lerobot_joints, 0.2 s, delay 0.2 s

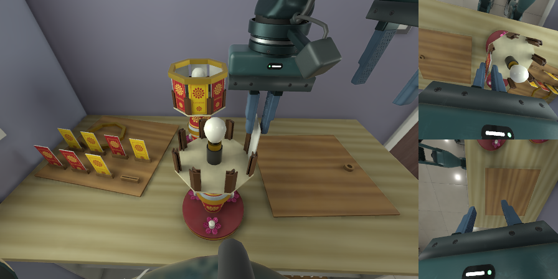R joints 151 42 -122 100 -46 97 117, 382 -211 372, 0 0 -100, 93 37 0, 56. L joints 140 4 -112 90 -39 78 73, 366 -46 299, -1 0 -100, -5 100 0, 14. Torso joints 346. Base. Head 6 41. Camera 113 9 482, 75 8 -66, 11 -99 0
{"right_j1.pos": 151.4, "right_j2.pos": 42.0, "right_j3.pos": -121.6, "right_j4.pos": 100.4, "right_j5.pos": -46.1, "right_j6.pos": 97.0, "right_j7.pos": 116.5, "right_grip.pos": 51, "left_j1.pos": 139.5, "left_j2.pos": 3.8, "left_j3.pos": -112.4, "left_j4.pos": 90.2, "left_j5.pos": -38.6, "left_j6.pos": 78.2, "left_j7.pos": 73.0, "left_grip.pos": 13, "t1.pos": 346.4, "forward.pos": 0.0, "left.pos": 0.0, "turn_left.pos": 0.0, "pan.pos": 6.3, "tilt.pos": 41.3}

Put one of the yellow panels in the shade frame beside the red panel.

{"right_j1.pos": 151.3, "right_j2.pos": 41.9, "right_j3.pos": -121.6, "right_j4.pos": 100.3, "right_j5.pos": -46.1, "right_j6.pos": 97.0, "right_j7.pos": 116.5, "right_grip.pos": 51, "left_j1.pos": 140.3, "left_j2.pos": 7.6, "left_j3.pos": -110.3, "left_j4.pos": 87.1, "left_j5.pos": -38.9, "left_j6.pos": 85.0, "left_j7.pos": 65.6, "left_grip.pos": 13, "t1.pos": 346.3, "forward.pos": 0.1, "left.pos": -0.2, "turn_left.pos": 0.0, "pan.pos": 6.2, "tilt.pos": 41.3}
